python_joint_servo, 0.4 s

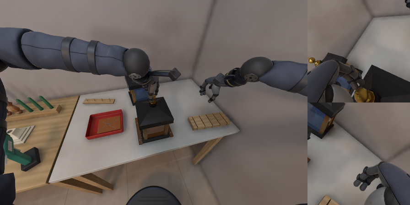R joints 127 65 -123 117 81 -54 40, 523 -264 244, 0 0 -100, 97 26 0, 40, tips 15 19 124, 24 74 125, 6 74 125, -10 41 66, -21 39 60. L joints 119 25 -104 115 77 -68 80, 489 4 277, 0 0 -100, -97 26 0, 33, tips 15 -23 124, 24 -71 126, 6 -71 125, -10 -40 65, -22 -40 58. Torso joints 696. Base. Head 0 45. Camera 132 0 590, 71 0 -70, 0 -100 0
right.servo_j([2.223, 1.140, -2.145, 2.040, 1.417, -0.947, 0.695])
right.gripper.move(0.040)
right.move_thumb(0.015, 0.019, 0.124)
right.move_index(0.024, 0.074, 0.125)
right.move_middle(0.006, 0.074, 0.125)
right.move_ring(-0.010, 0.041, 0.066)
right.move_little(-0.021, 0.039, 0.060)
left.servo_j([2.085, 0.441, -1.814, 2.000, 1.343, -1.192, 1.390])
left.gripper.move(0.033)
left.move_thumb(0.015, -0.023, 0.124)
left.move_index(0.024, -0.071, 0.126)
left.move_middle(0.006, -0.071, 0.125)
left.move_ring(-0.010, -0.040, 0.065)
left.move_little(-0.022, -0.040, 0.058)
torso.move(0.696)
base.move(0.000, 0.000, 0.000)
head.move(0.001, 0.782)

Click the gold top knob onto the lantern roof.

right.servo_j([2.223, 1.139, -2.145, 2.039, 1.417, -0.946, 0.694])
left.servo_j([2.125, 0.446, -1.796, 1.979, 1.403, -1.204, 1.350])
left.move_ring(-0.010, -0.041, 0.065)
left.move_little(-0.021, -0.039, 0.060)
head.move(0.002, 0.783)
